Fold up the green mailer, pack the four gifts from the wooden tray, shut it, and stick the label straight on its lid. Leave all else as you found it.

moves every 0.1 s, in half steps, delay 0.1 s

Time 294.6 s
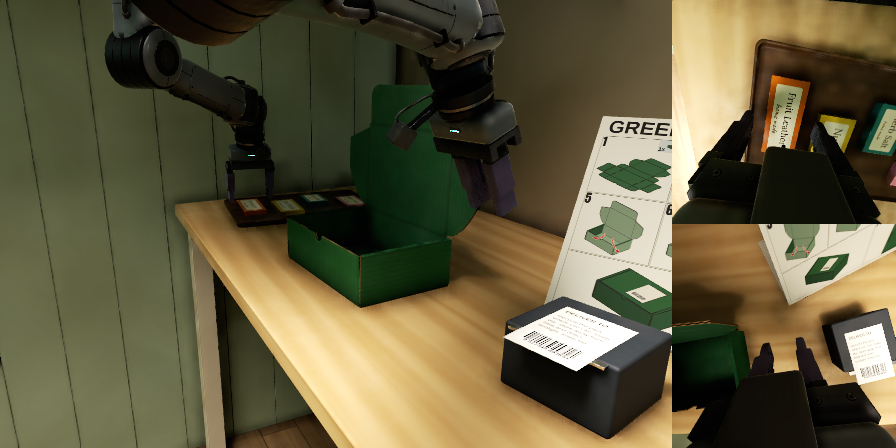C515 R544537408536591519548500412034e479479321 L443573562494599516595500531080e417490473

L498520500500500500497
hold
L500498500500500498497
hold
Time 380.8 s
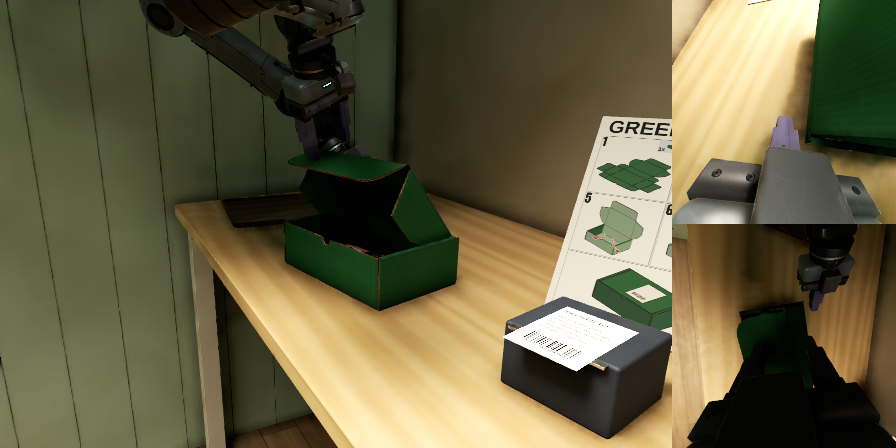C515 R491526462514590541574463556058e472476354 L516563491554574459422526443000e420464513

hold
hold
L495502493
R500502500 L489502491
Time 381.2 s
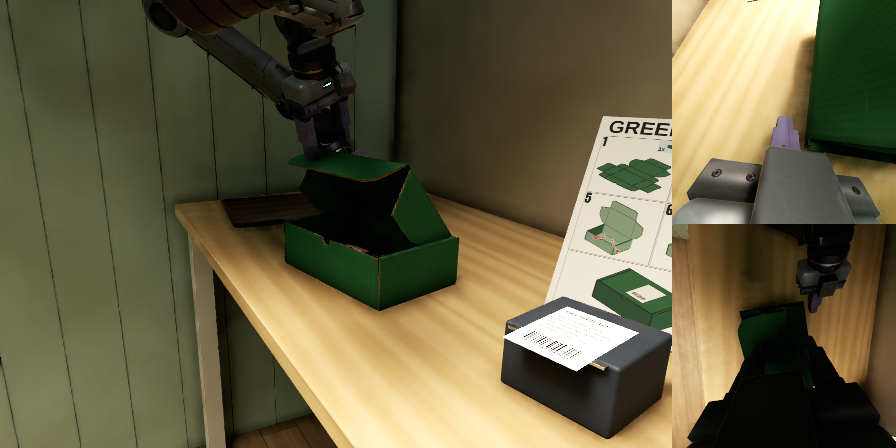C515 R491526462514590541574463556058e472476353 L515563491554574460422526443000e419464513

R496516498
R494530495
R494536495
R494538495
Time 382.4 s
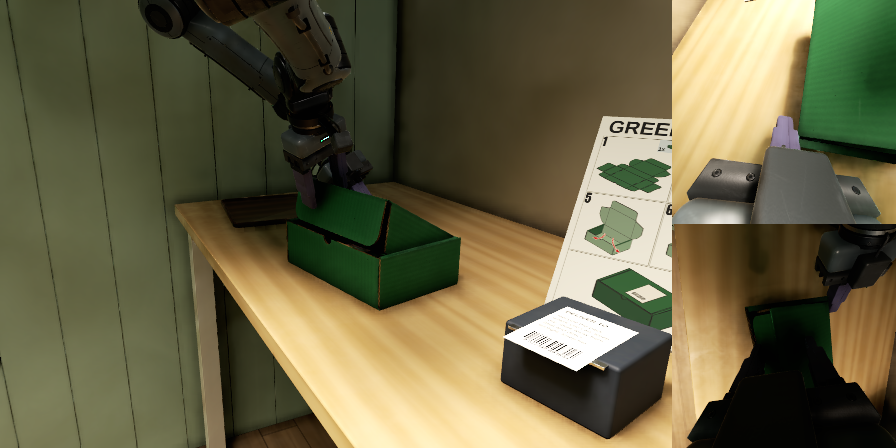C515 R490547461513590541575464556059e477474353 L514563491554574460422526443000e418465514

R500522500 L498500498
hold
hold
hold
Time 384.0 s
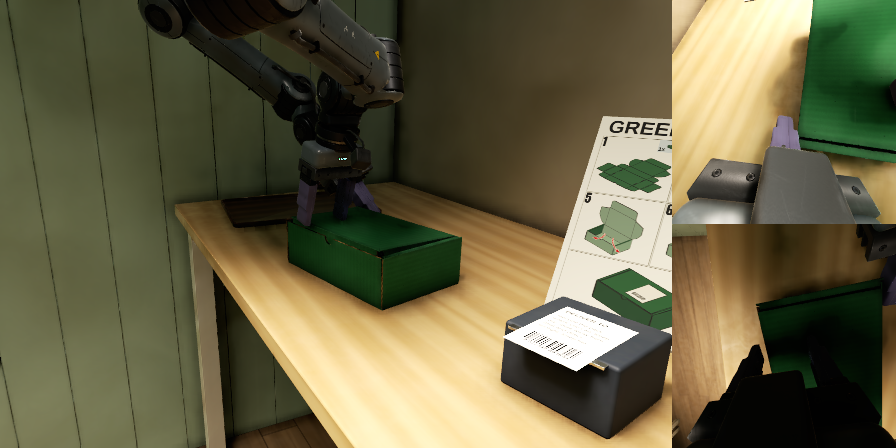C515 R488555460480597516581508558063e474475379 L514563491554574460422526443000e417465514

R498512498
R496506496 L500498502
R503472488 L500484504496490504500
R520438478500500498466 L503468510493480509500
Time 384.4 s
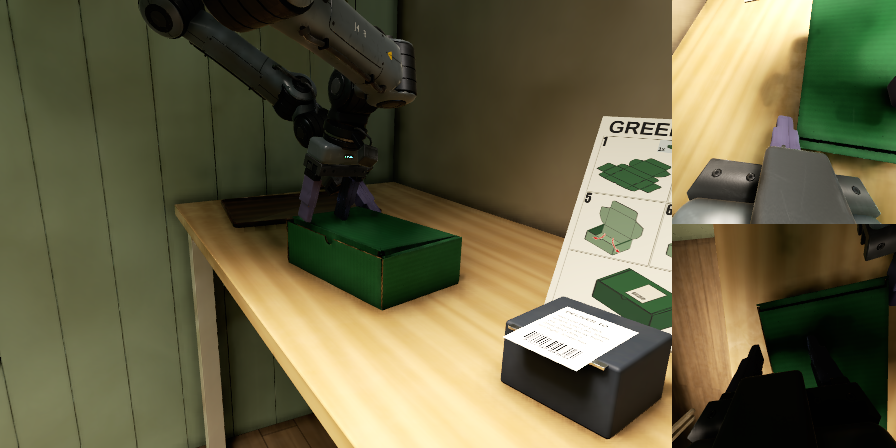C515 R489553459475596512580513558064e475474382 L514562491554574461424524440000e416465514

R551438465506502482500 L503468510491474511500
R573464448507502470500 L503474510491470511500
R580488437509502467500 L496482502491468513500
R582498437511502465500 L496482504491468515500
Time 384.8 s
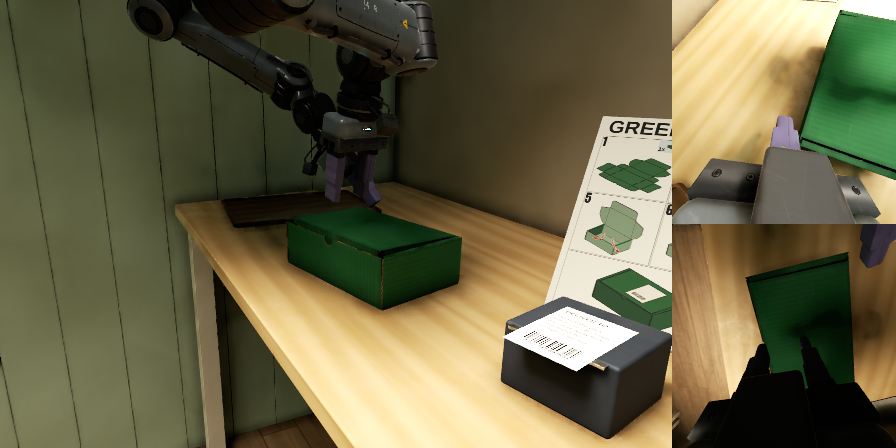C515 R503544449494598517582495557031e476475367 L515556493555577468437513423000e410466516

R584500439511502465500 L494480503491468513500
R586500440511502465500 L492482501491468513500e478504500
R584502437511504465500 L490484499489468513500
R584500437511504465500 L488484499489468513500
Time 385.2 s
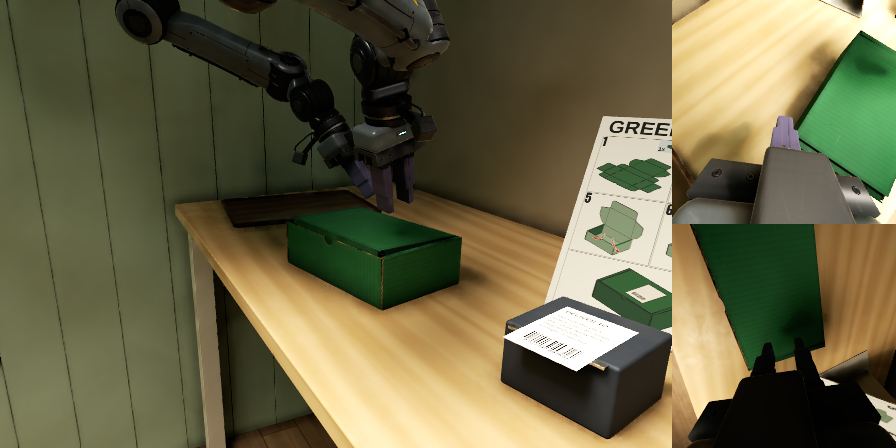C515 R521545435520595525578469554030e481470343 L513552494554581475457501410000e405468515

R584500439511502465500 L486486499491468513500
R578498443509502467500 L484488497491468515500
R549498464506502478500 L484488495491468513500
R517500488 L484488495491468513500
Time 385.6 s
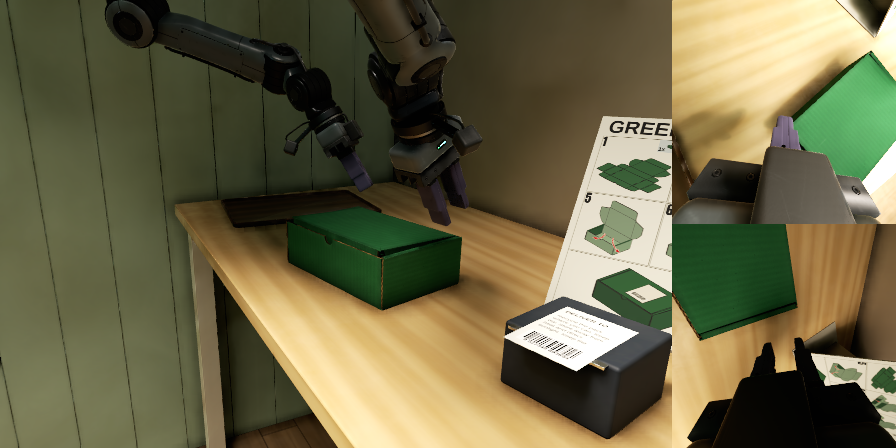C515 R537544424540587530570450550030e485462330 L510548493550585482481490402000e400470513

L482488494489470513500
R500500502500500498500 L485488493489470513500
R500500500 L483492492491468515500
L481494492491468515500
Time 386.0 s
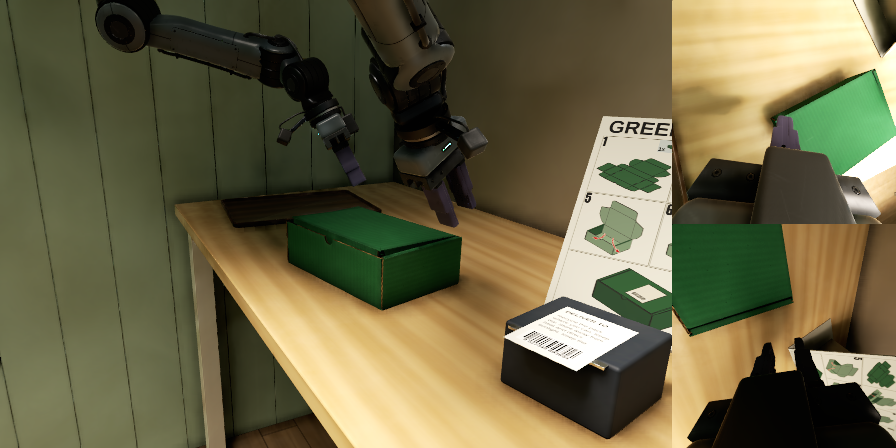C515 R537544424542586530570449550030e485462329 L506546492544589487507482402000e398472509

L481494490491468513500
L481494490491468513500
L481494488491468513500
L483494488491470515500
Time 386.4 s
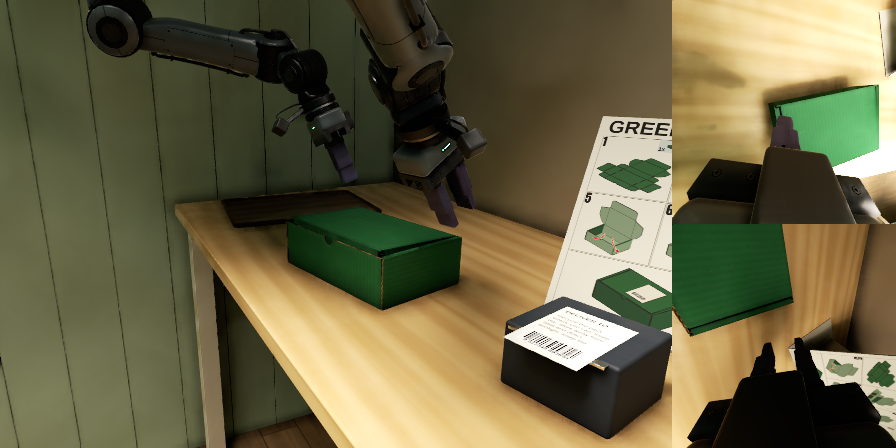C515 R537544424542586530570449550030e485462329 L501545490538592490533477408000e396475503

L481496486491470515500
L483496488491470513500
L487500493493482507500
L496500498498494502500
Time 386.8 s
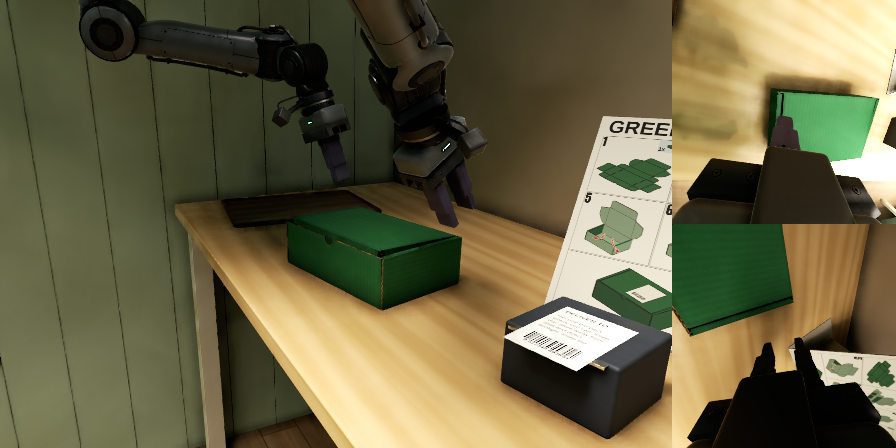C515 R537544424542586530570449550030e485462329 L498544487531594491552475418000e396477496

hold
hold
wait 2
R500500502
R498502502
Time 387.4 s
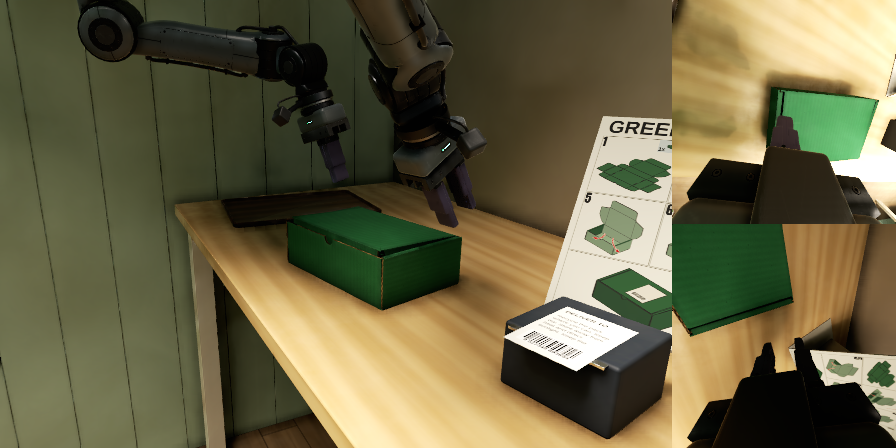C515 R537544424542586530570449550030e485462329 L498544487531595491552475418000e396477496

hold
hold
hold
R500504500 L500504500
R500518500e500518500 L500518500e501516506
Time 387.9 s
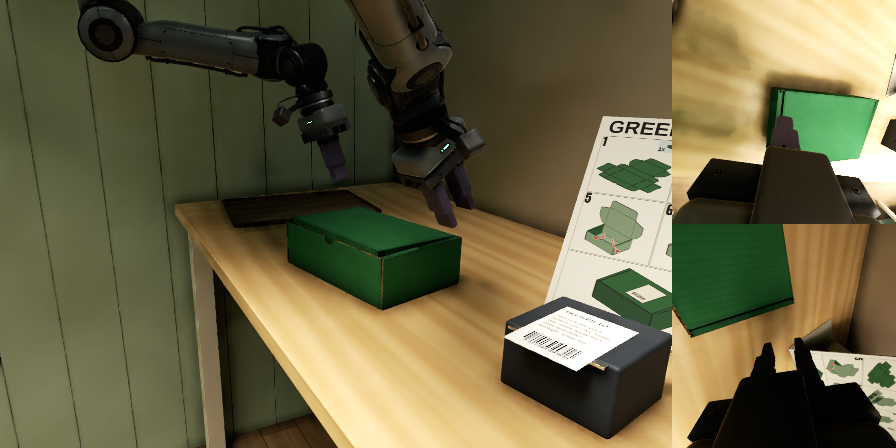C515 R537545424542586530570449550030e485462330 L498544487531595491552475418000e396477496

R500532500e500534500 L500532500e501534506
R500534500e500540498 L500534502e502540500
R500526500e500528500 L502526500e500530498
Re500514500 Le500514500
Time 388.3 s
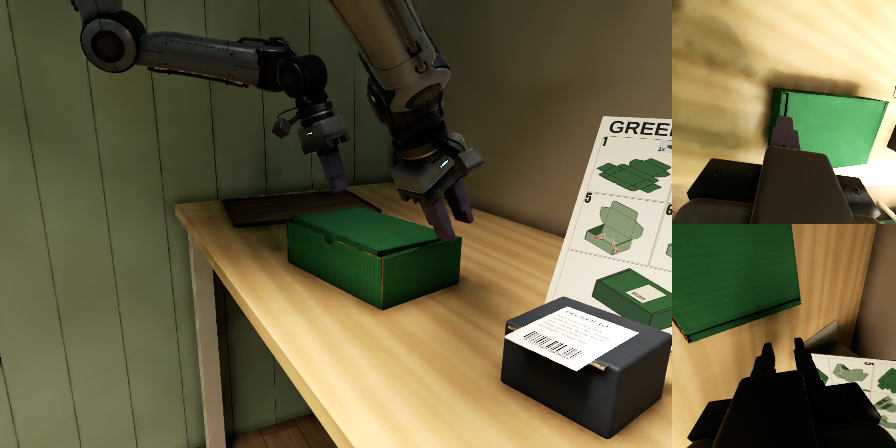C515 R537551424542586530570449550030e485470329 L498551487531595491552475418000e396484496

L500502500
hold
hold
hold
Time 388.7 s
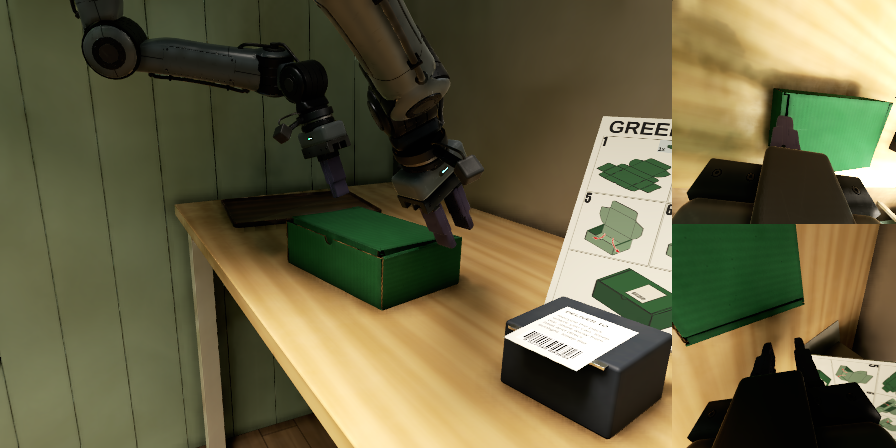C515 R537552424542586530570449550030e485470329 L498551487531595491552475418000e396484497

R493490463509500489500 L488498453494500495500
R487476424516500477500 L476496407489502493500
R481476398518500474500 L467500380487504493500
R485476404521500472500 L472500393491502491500
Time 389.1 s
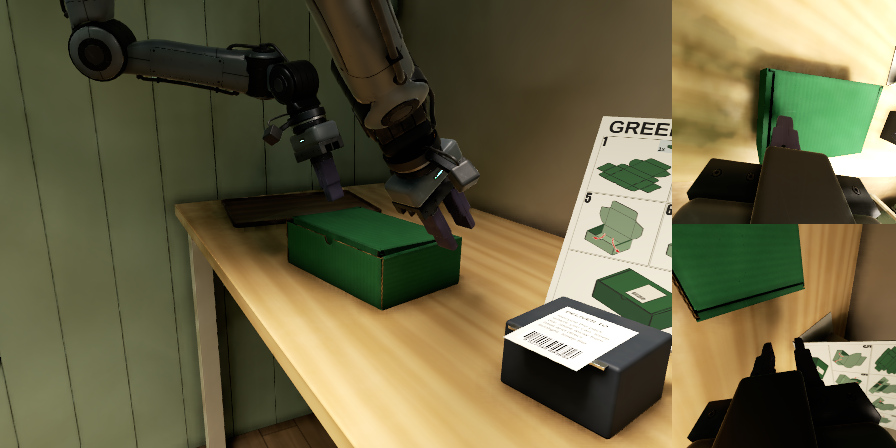C515 R534548411552577538562436545030e482462315 L493551471535592484550467420000e389486492

R490476411521500470500 L479508422495500493500
R488480407521500470500 L483522444
R489482403521500472500 L491526469
R491484403521502472500 L497524492
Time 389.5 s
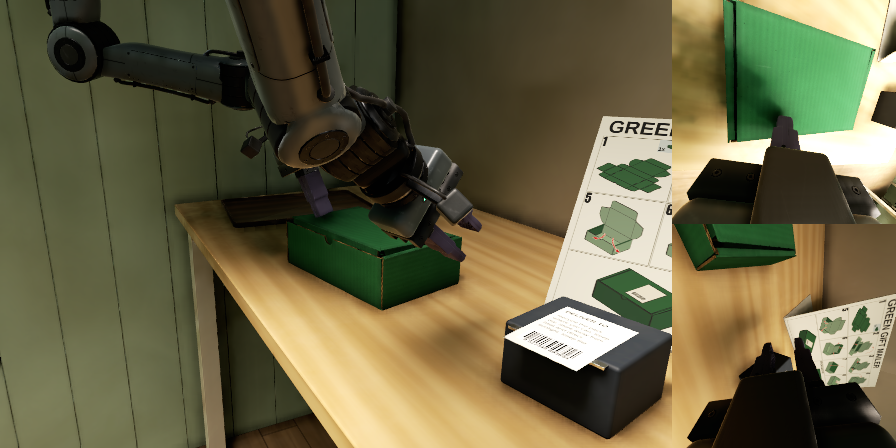C515 R531544391566558548547418533030e476453302 L490554458537591482549464421000e385486490

R491486405521502470500 L500522502
R489486403521500470500 L500526502
R489486403521500472500 L500526502
R489486401519502472500 L498526500
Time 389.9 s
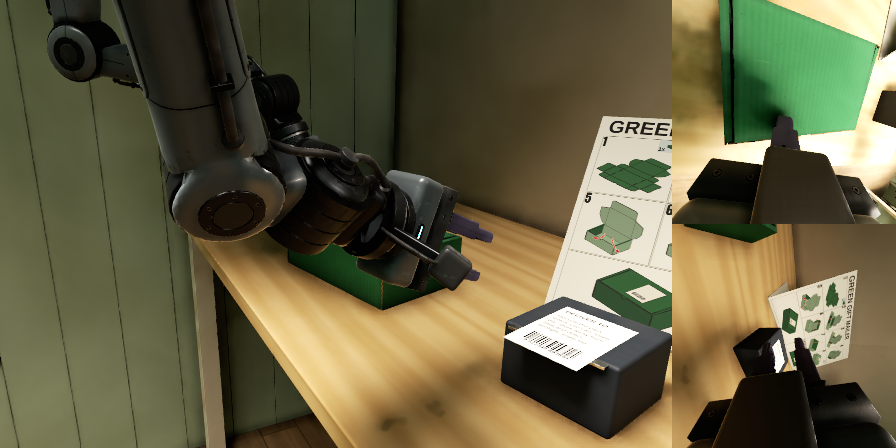C515 R529541370576534555528406519030e468451298 L490555458538591481549463421000e385486490

R489488401518502474500
R493498405516500477500
R504530430
R520560462502500496500
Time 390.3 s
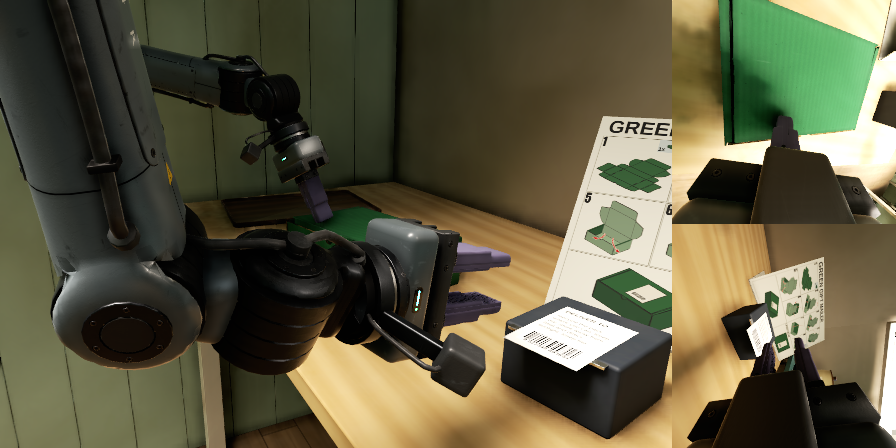C515 R527543351580517558514401509030e460458301 L490555458538591481549463421000e385486490

R535576493
R537578513
R525550514
hold
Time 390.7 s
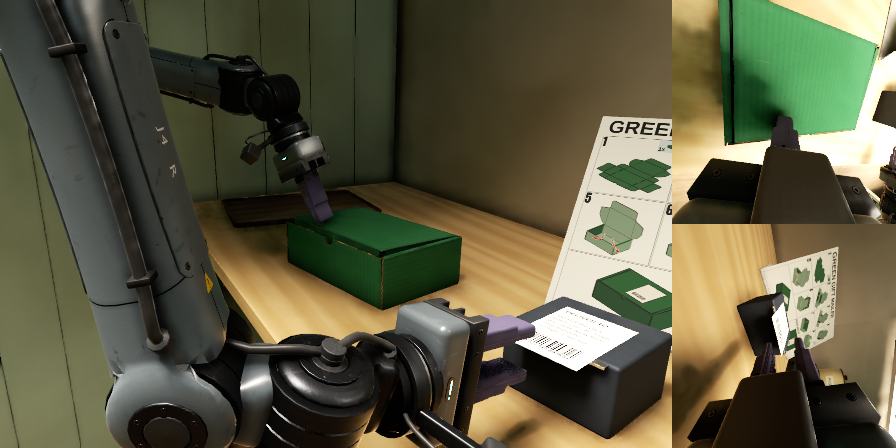C515 R534557353580515558513401508030e457473318 L490555458538591481549463421000e385486490

hold
hold
hold
hold
R499500494
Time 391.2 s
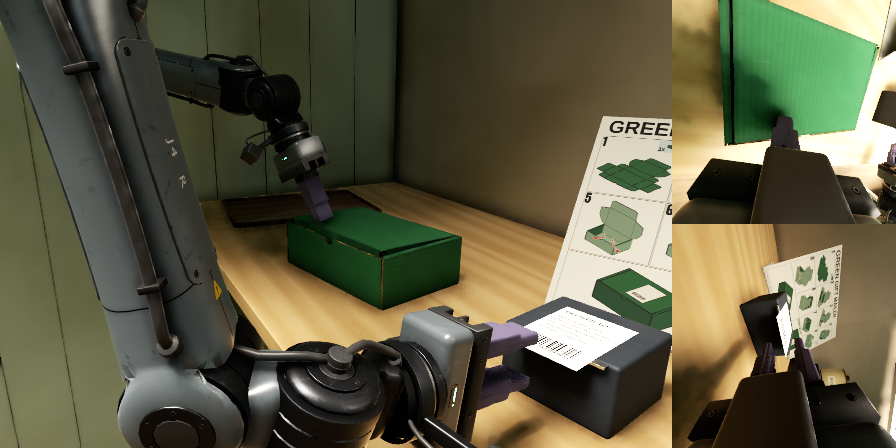C515 R534557352580516558513401509030e458473318 L490555458538591481549463421000e385486490

hold
R501498494
R500498496
hold
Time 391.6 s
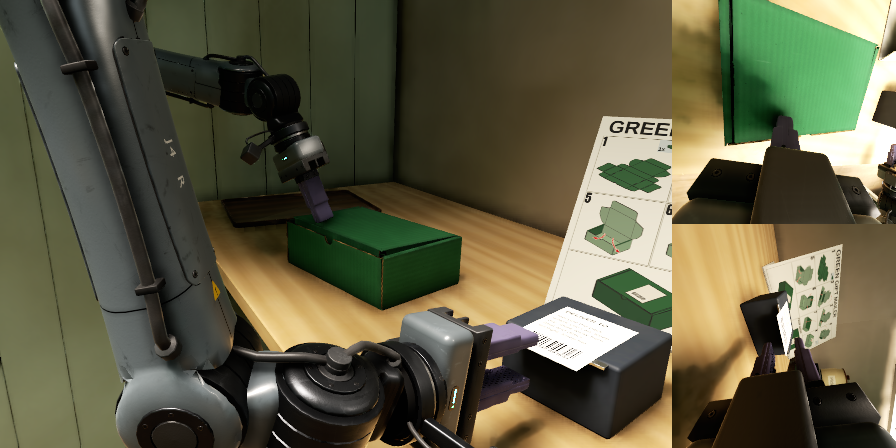C515 R534557351580516557513401509030e458473318 L490555458538591481549463421000e385486490

hold
L496510498
L496496498
L496494498
hold
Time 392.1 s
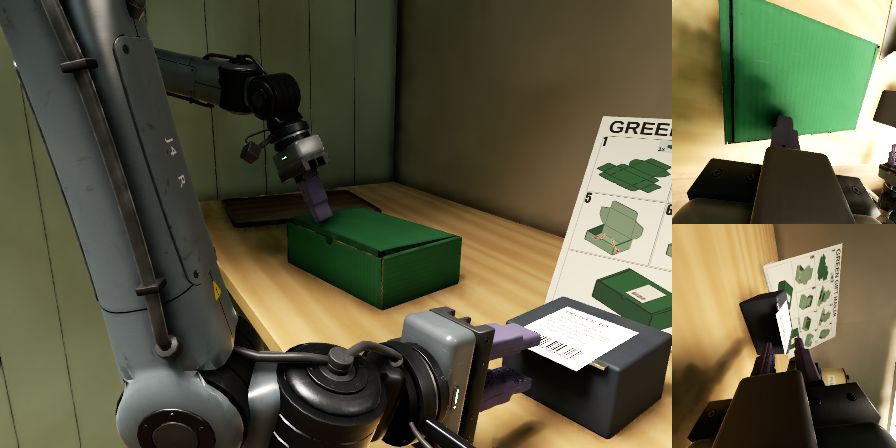C515 R534557351580516557513401509030e458473317 L490554458537591482549464421000e385486489

hold
L502500502
hold
hold
R469490533500498502500 L490480521507500493500
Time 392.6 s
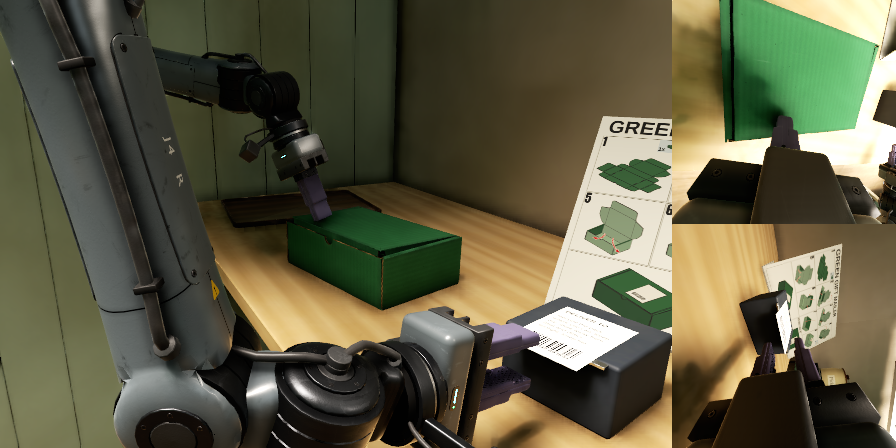C515 R534557351580516557513401509030e458473317 L490554458537591482549464420000e385486490

R439482571497494506500 L478462540511500485500e453482552
R433488592497488512500 L469474549516500479500
R453496600497482514500 L473494552520500476500
R482506605495480516500 L477506550521500472500
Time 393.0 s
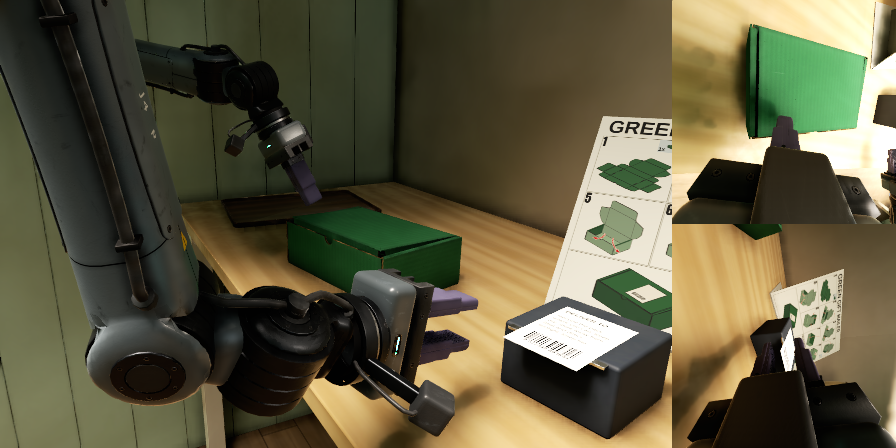C515 R522554370574523563520403512030e460466309 L484549468550586493544467416000e374481503

R504518609495480516500e551498513 L478512548521498472500
R516524610497480516500 L478520548523498472500
R518526610496480518500 L482526545523498472500
R512526608494480518500 L487536533523498472500
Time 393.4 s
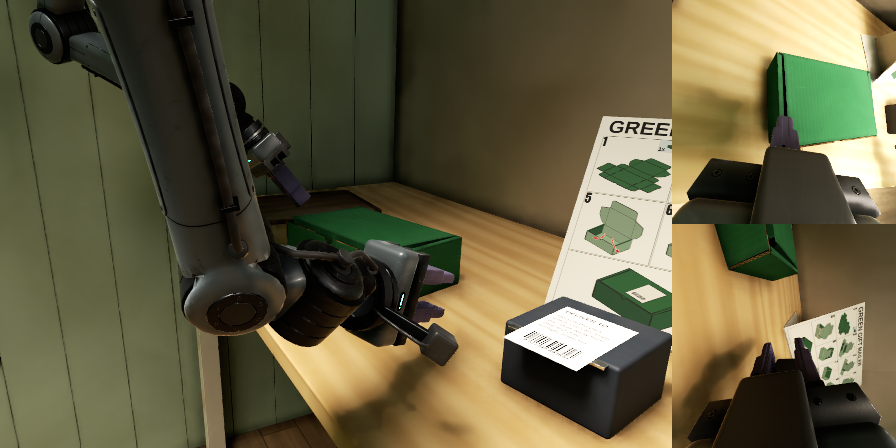C515 R524559394560534572529406519030e470467314 L480553478567574506538472412000e367477508

R508528607495480516500 L494546522522500474500
R501530604495486512500 L501558508518500478500
R493530600497490508500 L506560501514498481500
R488520565 L507540491
